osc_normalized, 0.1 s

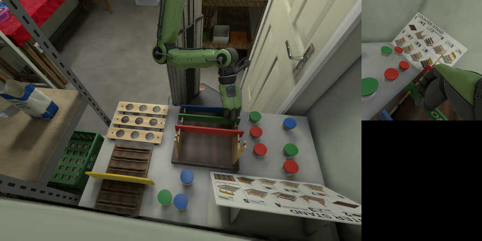R 452 -340 130, 5 -1 -100, 76 -65 5, 15, tips 15 32 124, 24 62 126, 6 62 125, -10 40 66. Base. Camera 592 -750 741, -38 35 -85, 74 67 -6

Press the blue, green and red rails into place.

[0.001, -0.003, 0.026, -0.009, 0.000, 0.002, 0.68, 0.000, 0.000, 0.000, 0.000, 0.000, 0.000, 0.000, 0.000, 0.000, 0.000, 0.000, 0.000, 0.000, 0.000, 0.000]
